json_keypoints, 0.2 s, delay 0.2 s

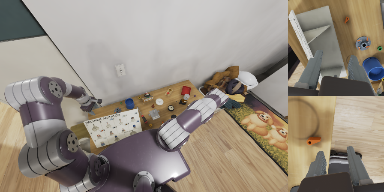R 169 -641 58, 0 0 -100, -95 -30 0, 40. L 450 194 297, 1 0 -100, 85 -52 1, 48. Base. Camera 14 -31 951, 53 -21 -82, -37 -93 0
{"right": {"points": [168.7, -641.1, 177.9, 197.5, -632.4, 57.8, 140.0, -650.5, 57.9]}, "left": {"points": [449.2, 194.3, 416.8, 479.1, 176.4, 297.0, 420.8, 212.2, 296.6]}, "base": [0.0, 0.0, 0.000]}

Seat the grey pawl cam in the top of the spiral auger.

{"right": {"points": [166.4, -639.8, 179.6, 195.4, -631.1, 59.6, 137.9, -649.3, 59.6]}, "left": {"points": [446.3, 196.3, 417.8, 476.4, 178.4, 298.0, 418.1, 214.1, 297.6]}, "base": [48.0, -0.1, -0.001]}
